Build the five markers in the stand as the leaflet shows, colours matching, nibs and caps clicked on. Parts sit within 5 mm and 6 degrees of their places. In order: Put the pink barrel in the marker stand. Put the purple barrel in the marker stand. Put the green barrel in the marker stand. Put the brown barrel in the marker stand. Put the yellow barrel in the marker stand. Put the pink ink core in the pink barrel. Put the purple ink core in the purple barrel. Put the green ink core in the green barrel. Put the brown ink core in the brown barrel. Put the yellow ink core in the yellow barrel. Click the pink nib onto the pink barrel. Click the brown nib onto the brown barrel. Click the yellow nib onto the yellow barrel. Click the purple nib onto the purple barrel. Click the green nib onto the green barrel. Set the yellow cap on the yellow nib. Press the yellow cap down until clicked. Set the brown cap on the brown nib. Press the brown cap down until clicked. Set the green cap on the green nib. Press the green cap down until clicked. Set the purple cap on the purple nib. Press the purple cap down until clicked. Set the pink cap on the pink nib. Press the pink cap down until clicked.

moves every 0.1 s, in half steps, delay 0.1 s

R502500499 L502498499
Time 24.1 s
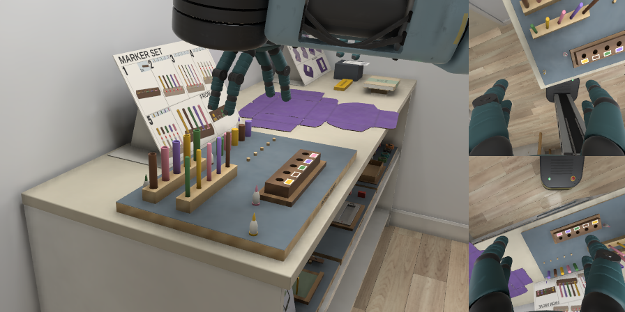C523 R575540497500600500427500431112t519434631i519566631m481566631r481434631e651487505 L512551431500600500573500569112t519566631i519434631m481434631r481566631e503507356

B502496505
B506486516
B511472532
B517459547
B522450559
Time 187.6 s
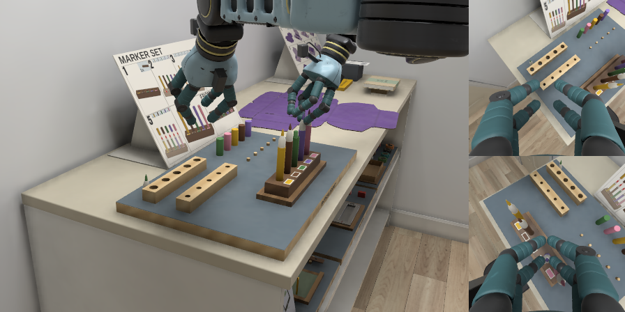C523 R541573490452584474452500588008t519487631i519512631m481513631r481488631e626543551 L487561440476584548589499546020t519518631i519482631m481482631r481518631e541507348

R514430569500506500500 L423568568501446502500
R519438603500510500500m500502500 L423570568501444502500e446504609
R522448624500512500500r500499500 L421574570501444504500
R521458637500512500500 L421576570501444504500
R523466643500512500500 L421578568501446504500
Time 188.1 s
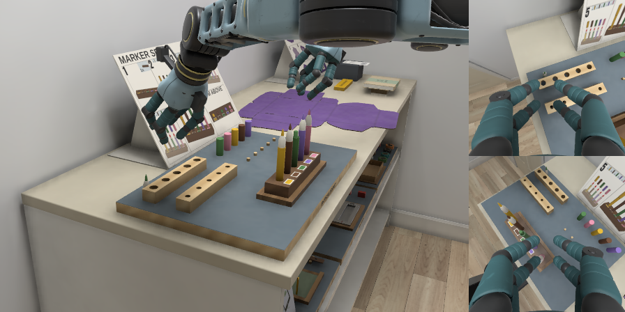C523 R544562508451584477457500590020t519482631i519518631m481518631r481482631e636535557 L472575453461585536567499574020t519518631i519482631m481482631r481518631e531508369

R523470643500514500500 L429576560501450504500
R525472642500514500500 L437572552501456504500
R523474635500514500500 L453568541501468504500
R520478625500512500500 L464562530
R518482607e539470506 L480548518501490502500
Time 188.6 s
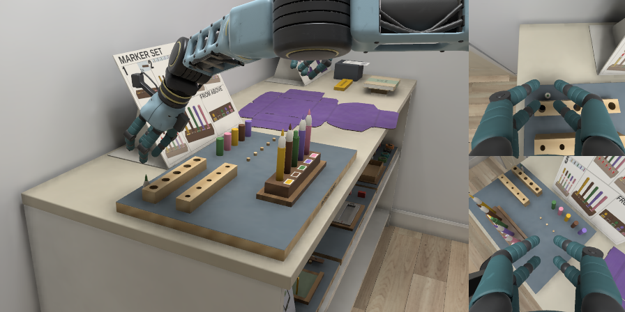C523 R548556535449584480465501594020t519482631i519518631m481518631r481482631e650528561 L460588463452584525546500589020t519518631i519482631m481482631r481518631e528516390

R514488585502506499500e526478504 L490532509
R510490555 L497518503
R508494529
hold
hold
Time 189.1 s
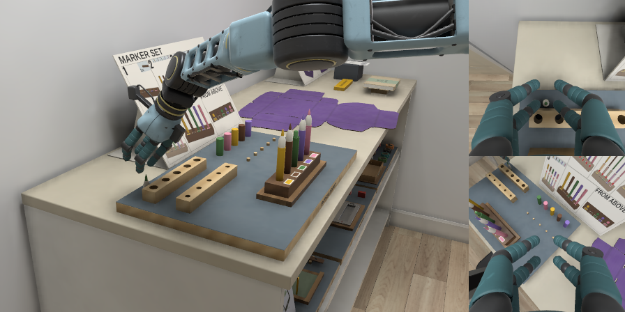C523 R550555547449584482468500595020t519482631i519518631m481518631r481482631e654525561 L458593464452584524544500590020t519518631i519482631m481482631r481518631e529519394

hold
hold
hold
hold
R499498496 L503498495
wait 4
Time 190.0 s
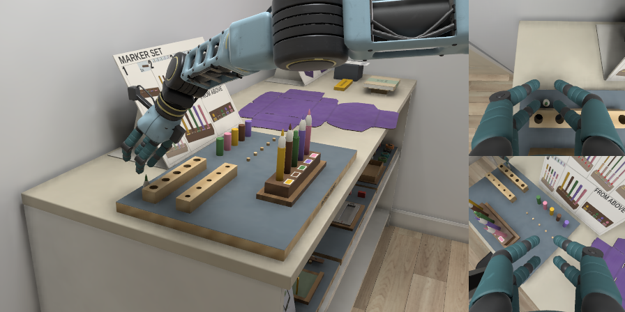C523 R550555546449584482468500595020t519482631i519518631m481518631r481482631e653525561 L458593464451584524544500590020t519518631i519482631m481482631r481518631e529519393

R501500498 L503510495
L504522493
L504534493
L503536495
L501532498
L501524498
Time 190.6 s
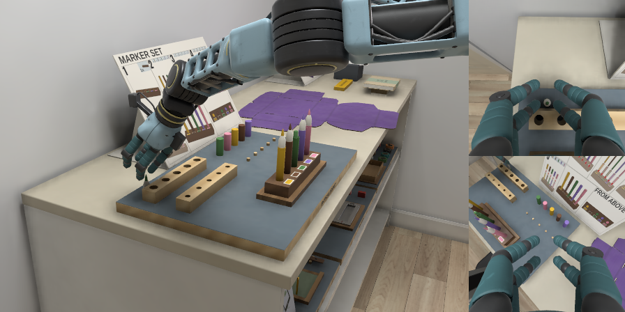C523 R550555546449584482468500595020t519482631i519518631m481518631r481482631e653525561 L458598464452584524544500590020t519518631i519482631m481482631r481518631e529522394

L501514498
hold
hold
hold
R501498498
